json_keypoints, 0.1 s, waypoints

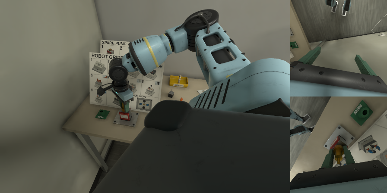R 454 -345 93, 0 0 -100, 96 -29 0, 31. L 424 85 295, 0 0 -100, 0 100 0, 110. Base. Head -56 42. Camera 146 -69 531, 41 -61 -67, -83 -56 0
{"right": {"points": [454.2, -345.6, 213.0, 429.9, -337.8, 93.1, 478.5, -352.3, 93.0]}, "left": {"points": [423.8, 84.8, 414.6, 423.9, 149.8, 294.6, 423.9, 19.8, 294.6]}, "base": [0.0, 0.0, 0.000], "head": [-0.979, 0.739]}

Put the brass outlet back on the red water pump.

{"right": {"points": [455.0, -345.5, 213.3, 432.7, -339.5, 93.3, 477.3, -350.6, 93.2]}, "base": [0.1, 0.5, -0.001], "head": [-0.970, 0.739]}
